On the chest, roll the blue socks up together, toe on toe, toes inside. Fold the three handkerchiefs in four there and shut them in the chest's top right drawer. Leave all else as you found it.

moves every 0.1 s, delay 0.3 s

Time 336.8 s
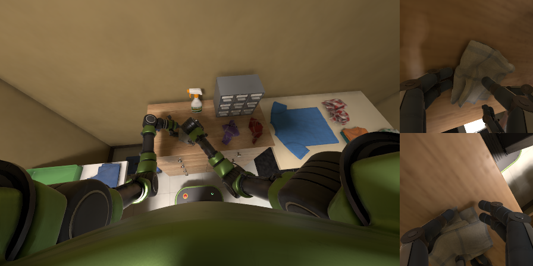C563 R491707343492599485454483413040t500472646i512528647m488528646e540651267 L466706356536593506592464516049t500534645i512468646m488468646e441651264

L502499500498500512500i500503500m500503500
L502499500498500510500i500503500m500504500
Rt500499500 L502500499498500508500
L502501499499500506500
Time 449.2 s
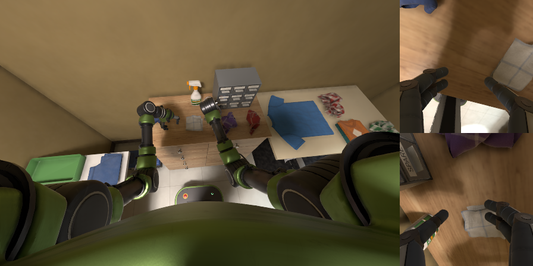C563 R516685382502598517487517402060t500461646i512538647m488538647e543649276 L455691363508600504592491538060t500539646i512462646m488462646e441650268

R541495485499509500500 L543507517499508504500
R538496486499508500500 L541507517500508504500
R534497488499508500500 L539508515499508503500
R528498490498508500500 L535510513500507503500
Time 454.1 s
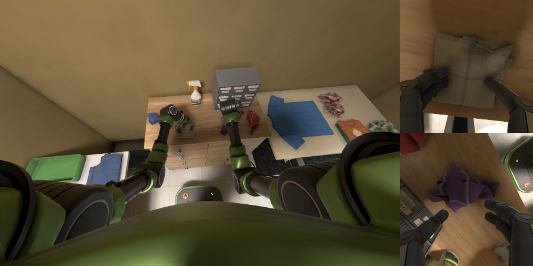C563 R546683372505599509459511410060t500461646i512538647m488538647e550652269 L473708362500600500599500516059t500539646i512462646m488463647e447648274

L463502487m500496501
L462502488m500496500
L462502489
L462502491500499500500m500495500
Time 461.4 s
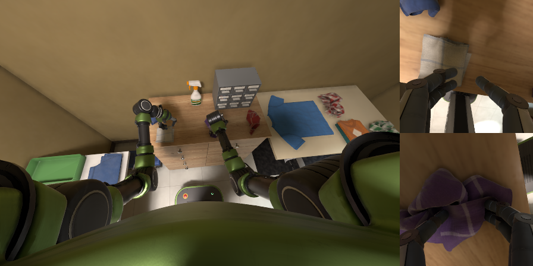C563 R524708367500600500478500402058t500462645i512537647m488537647e547652268 L450687359508600502596491526030t500524646i512477647m488477647e440649269

R472501494500486501500t500500501
R474501494500487501500
R476501495500488500500
R483501496
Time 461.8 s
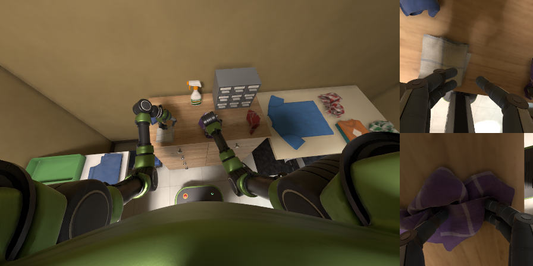C563 R515708366501600500492500400058t500462645i512537646m488537646e546652268 L450687359508600502596491526030t500524646i512477647m488477647e440649269

R490501497500495500500
hold
Ri500499500
hold
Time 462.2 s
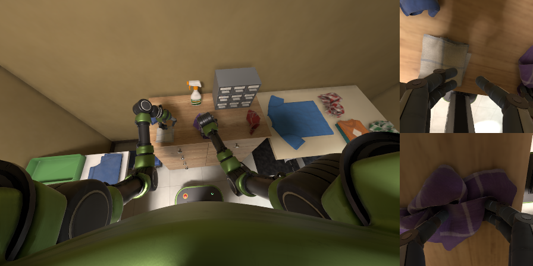C563 R506708364500600500507500400058t500462645i512537647m488537647e544651268 L450687359508600502596491526030t500524646i512477647m488477647e440649269

hold
R501490498499501500500 L502499499500499500500
R502479498499502500500 L504498500
R504470498500503500500 L508498500
R506468497501504500500 L511498501
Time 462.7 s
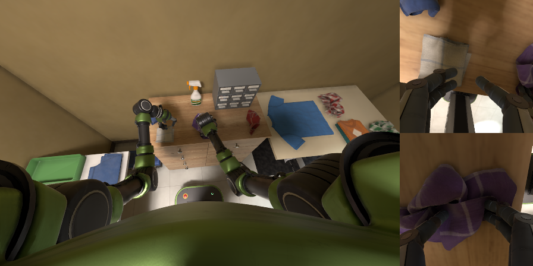C563 R505708364500600500509500400058t500462645i512537647m488537647e544651268 L450687359508600502596491526030t500524646i512477647m488477647e440649269

R511472495503506500500 L515499502
R516476493504508500500i500501500 L519500504500501500500
R523480490506510500500 L523501506
R529483487506511500500 L527502508500502500500
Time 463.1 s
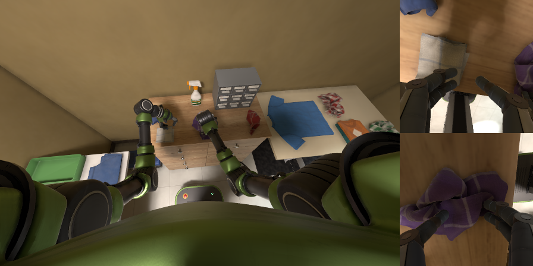C563 R506701364500600500507500400058t500462646i512537647m488537647e545651268 L452687359508600502596491527030t500524646i512477647m488477647e440649269

R535486484506511500500 L531503510
R539489483506510500500 L533504511500502500500
R542492482506510499500 L535504512
R540495482506509499500 L533504511
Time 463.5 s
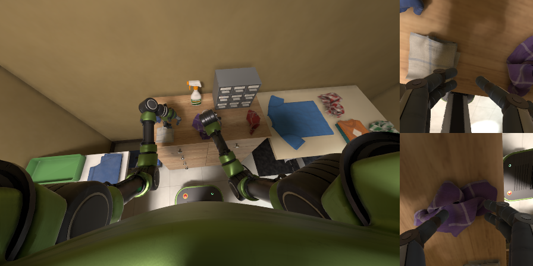C563 R512694361500600505497505400058t500462646i512537647m488537647e547653263 L459687362508600502596491526030t500524646i512477647m488477647e442649271

R530497486 L524503508
hold
L505500501
hold
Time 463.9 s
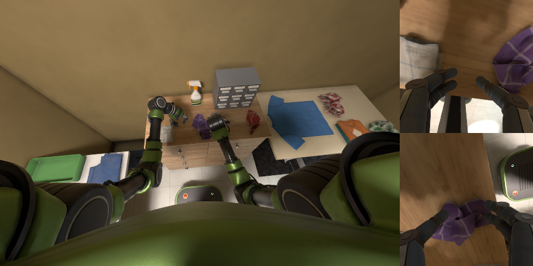C563 R524691356501599512486512402058t500462646i512537647m488537647e552654253 L469689365508600501597492524030t500524646i512477647m488477647e445648275

hold
L509500501500502500500t500499500i500501500m500501500
L519500502500503501500t500494499i500505499m500505499
L529501504500505502500t500497500i500503500m500502500
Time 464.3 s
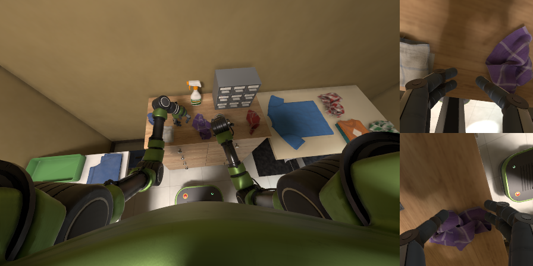C563 R529691354502599514483514402058t500462646i512537647m488537647e553654249 L472689367508600502597492524030t500524646i512477647m488477647e445647276

L533503504500505502500t500492497i500506498m500507498
L535505505500505502500t500501500i500500501m500499500
L535507504500505502500i500499500m500499500
L534508504500505503500
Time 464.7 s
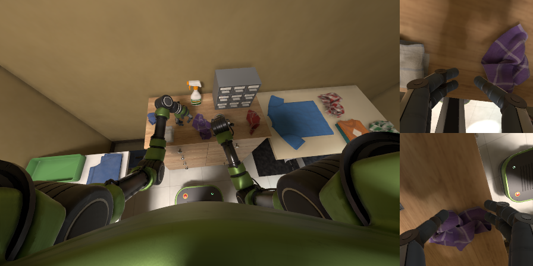C563 R529691354502599514483514402058t500462646i512537647m488537647e554654249 L477689367508600501597492522023t500520645i512480646m488480646e447646277

L532510504500506503500
L530513504500506503500
R500499499 L528516503500506503500
L524519503500506503500
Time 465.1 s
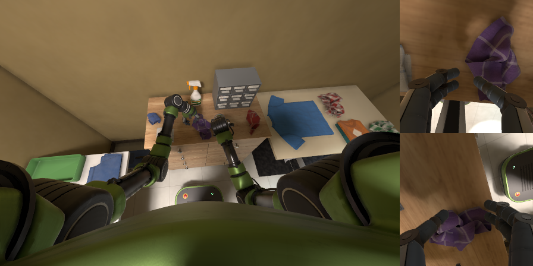C563 R529691354502599514484514402058t500462646i512537647m488537647e553654249 L487692369505600501599495516023t500521645i512480646m488481646e451645281

L521520502500505502500
L514515501500504501500
hold
hold
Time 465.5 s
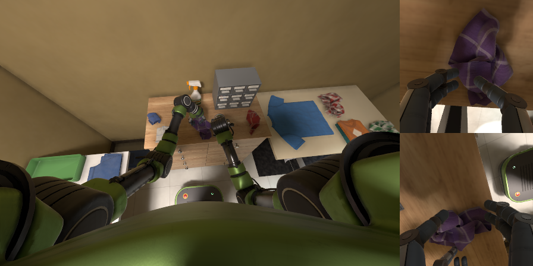C563 R529691354502599514484514402058t500462646i512537647m488537647e553654249 L496696370501600500600499510024t500521645i512480646m488480646e455642285

hold
hold
L502503498500499500500
L505507496
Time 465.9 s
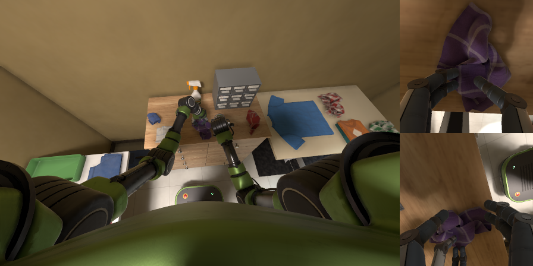C563 R529691354502599514484514402058t500462646i512537647m488537647e553654249 L500700371500600500600500506024t500521645i512480646m488480646e457641287

L506511496
L505513496500499500500
L502514497
L501514498500499500500
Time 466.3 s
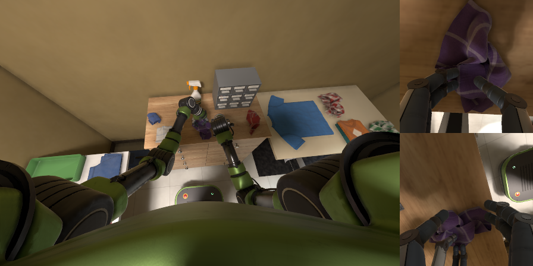C563 R529691354502599514484514402058t500462646i512537647m488537647e553654249 L501702370500600500600500507024t500521645i512480646m488480646e457641287

L500510499
hold
hold
hold
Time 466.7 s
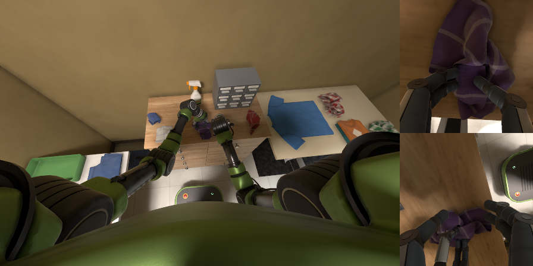C563 R529691354502599514484514402058t500462646i512537647m488537647e553654249 L502706370500600499600500508024t500521645i512480646m488480646e458641287

hold
hold
hold
L500501499
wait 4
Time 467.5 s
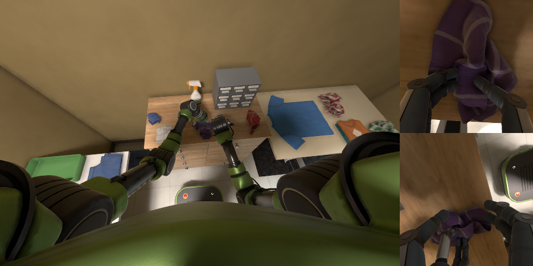C563 R529691354502599514484514402058t500462646i512537647m488537647e553654249 L502707370500600500600500508024t500521645i512480646m488480646e458641287

Li500500501
Lm500500501
hold
Li500501500
hold
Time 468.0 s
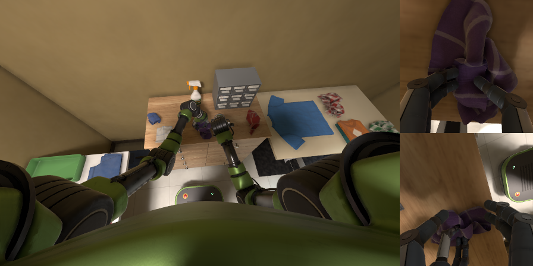C563 R529691354502599514484514402058t500462646i512537647m488537647e553654249 L502708370500600500600500508024t500521645i512480646m488480646e458641287

L499500499
Lt500496501i500506500m500506500
hold
Lt500495500i500506500m500506500
L500501499t500494500i500506500m500506500
Lt500494500i500506500m500506500
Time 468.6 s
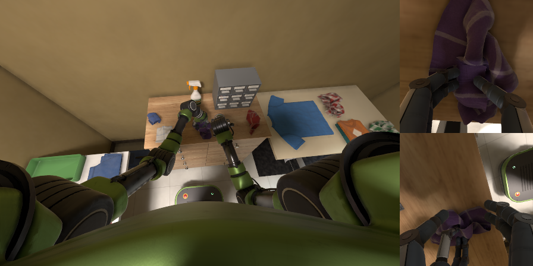C563 R529691354502599514484514402058t500462646i512537647m488537647e553654249 L502707370500600500600500508020t500520646i512482647m488483647e458641287

Lt500494500i500506500m500506500
Lt500494500i500506500m500506500
L500500499t500494500i500506500m500506500
Lt500493499i500506499m500507499
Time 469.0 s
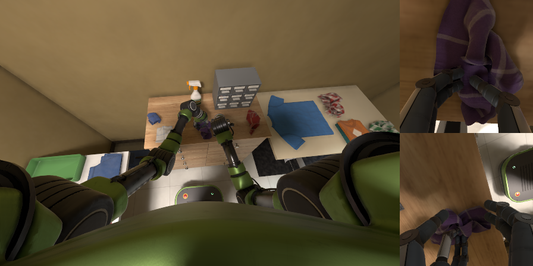C563 R529691354502599514484514402058t500462646i512537647m488537647e553654250 L502708370500600500600500508007t500513646i512489647m488489647e458641287

Lt500497499i500507499m500508499
Lt500496498i500504499m500504498
Lt500488495i500507497m500510496
Lt500480490i500512493m500515492
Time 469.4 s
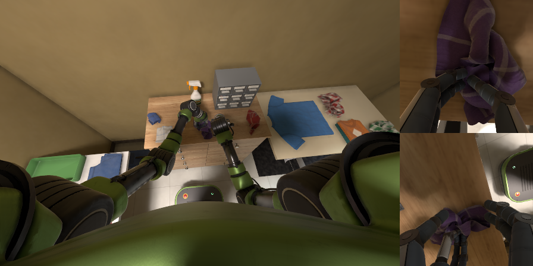C563 R529691354502599514484514402058t500462646i512537647m488537647e553654250 L502707370500600500600500508000t500510647i512494647m488492648e458641287

Lt500475487i500517491m500520490
L500500498
Lt500477487
hold
